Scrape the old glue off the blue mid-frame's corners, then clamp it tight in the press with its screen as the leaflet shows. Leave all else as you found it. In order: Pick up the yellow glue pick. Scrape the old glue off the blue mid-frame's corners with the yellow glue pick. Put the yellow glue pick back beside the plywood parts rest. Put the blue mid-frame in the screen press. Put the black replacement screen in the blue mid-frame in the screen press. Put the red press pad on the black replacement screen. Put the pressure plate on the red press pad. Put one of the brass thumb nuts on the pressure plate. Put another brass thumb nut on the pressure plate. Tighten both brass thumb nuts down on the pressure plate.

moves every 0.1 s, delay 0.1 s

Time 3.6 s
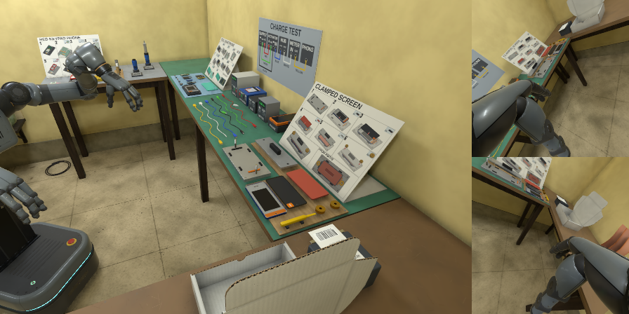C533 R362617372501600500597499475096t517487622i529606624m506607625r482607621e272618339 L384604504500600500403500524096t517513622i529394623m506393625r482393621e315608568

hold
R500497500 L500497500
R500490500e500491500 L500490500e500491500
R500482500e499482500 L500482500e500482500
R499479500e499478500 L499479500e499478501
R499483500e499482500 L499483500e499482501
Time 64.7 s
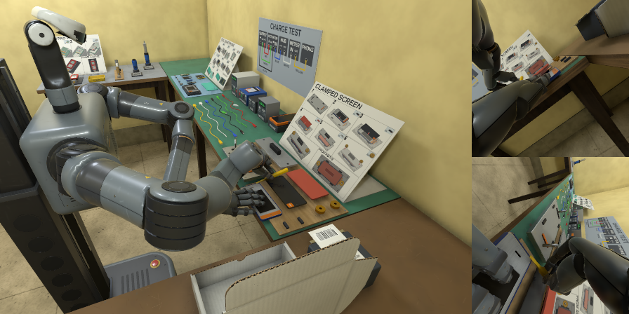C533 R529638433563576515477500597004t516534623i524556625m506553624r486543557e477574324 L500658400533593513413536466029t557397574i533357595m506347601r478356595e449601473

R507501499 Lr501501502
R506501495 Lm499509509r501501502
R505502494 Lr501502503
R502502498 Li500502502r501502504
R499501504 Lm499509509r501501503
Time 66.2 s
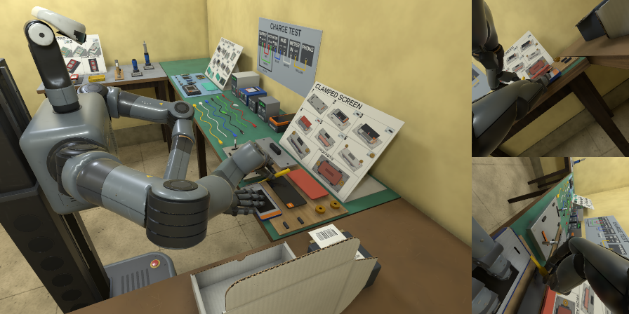C533 R531638433563576515477500597004t516535623i524556625m506553624r486543557e477574325 L500657400534593513413537466028t557397574i533358598m506348602r478356597e449600473

R503502496 Li500500498m499507507
Li500500498m499507507
Li500500498m499507507
R501501500 Li500500497m499507507
Lm499507507
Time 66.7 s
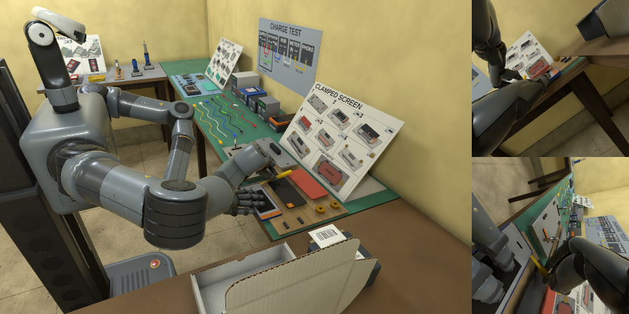C533 R532639432563576515477500597004t516535623i524556625m506553624r486543557e477573324 L500658400534593513413536466028t557397574i533358597m506347602r478356597e449601473

Lm499507508r500501501
Rt507534483i498477488 Li500500497m499508508r500501502
Li500500498
Li500500502m499508509
R500501503 Lm499508509r500501501
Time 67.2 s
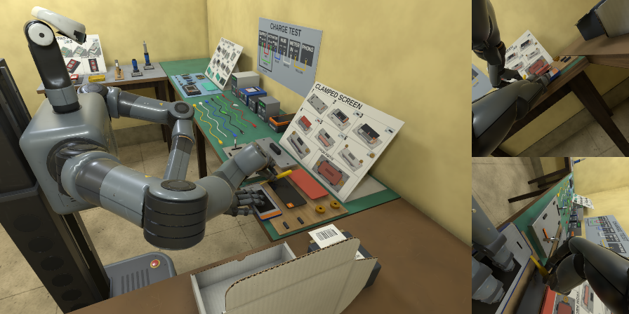C533 R532639432563576515477500597004t516535623i524555625m506553624r486543557e477573324 L500658400533593513413536466029t557397574i533358593m506347600r478355596e449601473

R499501506e503500504 Lm499509509
R497501506e503500505 Li500502503m499508509
R496501504 Li500501502m499509509r500502502
R494501501 Lm499509509
R495501499 Li500501502m499508508
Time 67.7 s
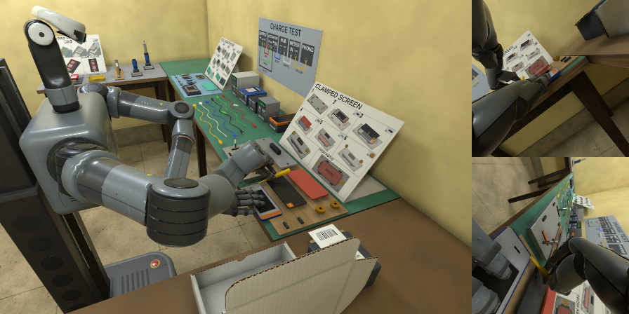C533 R531639434563576515477500597004t516534623i524555625m506554624r486543557e478573325 L500658400534593513413536466029t557397574i533357596m506346601r478355596e449600473

R500501500 Lm499509509
R505501501 Li500501501m499509509
R508501500 Lm499509509
R508501498 Li500501501m499509509
R506501496 Lm499509509
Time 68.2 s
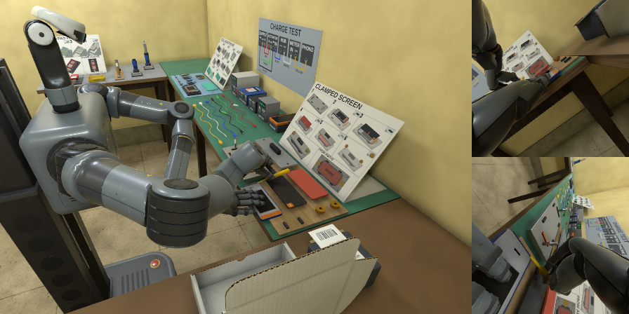C533 R531639434563576515477500597004t516534623i524555625m506553624r486543557e478574325 L500658400534593513413536466029t557397574i533357596m506347601r478356597e449600473

R504501495 Lm499509509
R502501499 Lm499509509
R499501504 Li500501502m499509509
R497501505 Lm499509509
R495501504 Lm499509509
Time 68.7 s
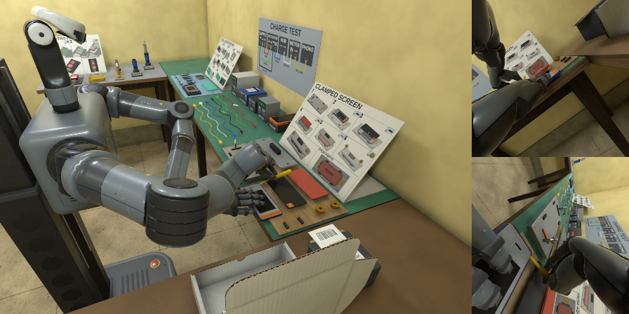C533 R532639433563576515477500597004t516534623i524555625m506554624r486543557e478573325 L500658400534593513413536466029t557397574i533357596m506347601r478356597e449600473

R494501501 Lm499509509
R495502499 Li500501501m499508509
R500502499 Lm499508509
R505501501 Lm499509509r500501502
R508501500 Li500501501m499508508
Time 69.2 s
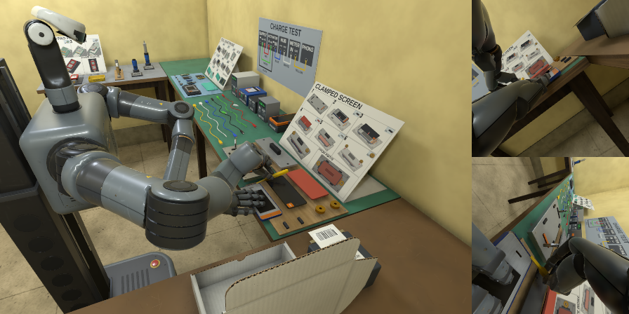C533 R530639433563576515477500597004t516534623i524555625m506553624r486543557e477574325 L500658400534593513413536466029t557397574i533357597m506347601r478356597e449600473

R508501498 Li500501500m499508508
R506501496 Li500501501m499508508r501504504
R505501494 Li500501500m499508508r501505505
Li500500499m499508508r500504503
Li500500498m499508508r500501500
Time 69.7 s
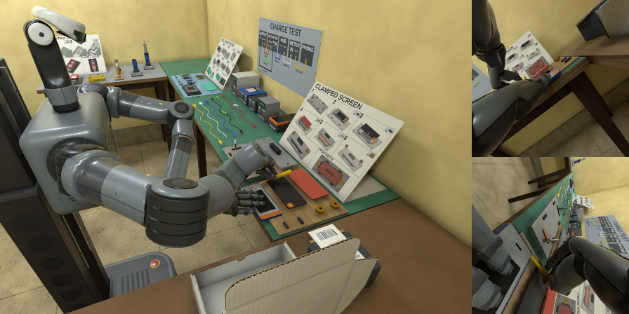C533 R532639433563576515477500597004t516534623i524555625m506553624r486543557e477573325 L500658400534593513413536466028t557397574i533358598m506348602r478356598e449600473

Li500500498m499507507r500500499
Li500500497m499507507r500500501
Li500499497m499507507r500500501
Li500499496m499507508
Li500500498m499508508r500501500
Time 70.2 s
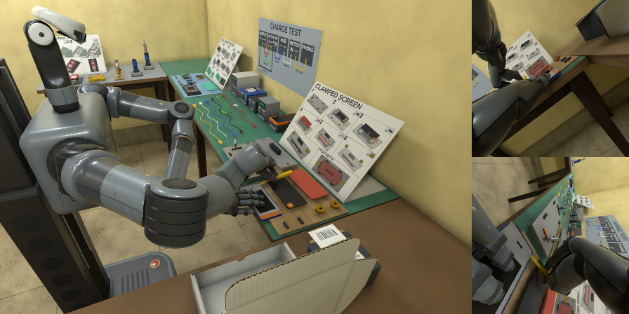C533 R533639432563576515477500597004t516534623i524555625m506553624r486543557e477573324 L500658400534593513413536466029t557397574i533357596m506347601r478356597e449600473

Li500500501m499508509
Li500499501m499509509r500501501
R499496499500498500500 Li500500501m499509509r500502502
R494491498500496500500 Li500501502m499509509r500501502
R484493495500493500500 Lm499509509r500502503
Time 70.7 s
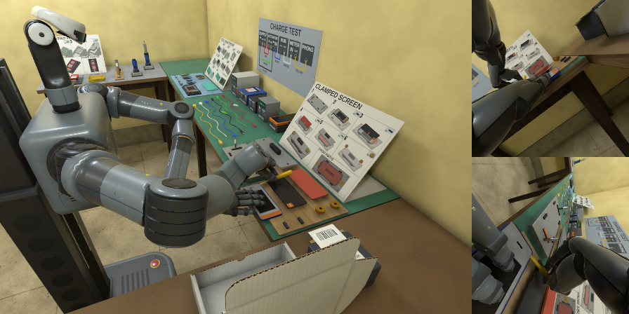C533 R532639432563576515477500597004t516534623i524555625m506553624r486543557e477572324 L500658400533593513413536466030t557397574i534356594m506346601r478355596e449600473

R474498493499489501500 Lm499509509
R469501491498487502500 Lm499509509
R470501492499487502500e488472497 Li500501502m499509509
R476503494499490502500e491478500 Lm499509509r500501501
R484504496499493502500e495489500 Li500501501m499509509
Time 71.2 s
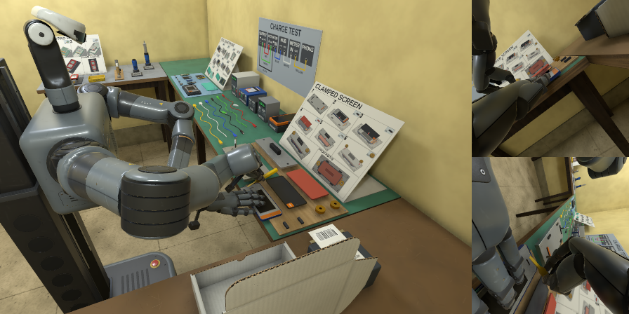C533 R519636428558577527458500591004t516534623i524555625m506553624r486543557e471562321 L500658400534593513413536466029t557397574i533356596m506347601r478356597e449600473

R491508499499496502500e500499500 Li500501501m499509510
R497509500500498501500e502503500 Li500501501m499509510r500502502
Re502504500 Lm499509509
R501503500t508534483 Li500501501m499509509
Li500500499m499508509
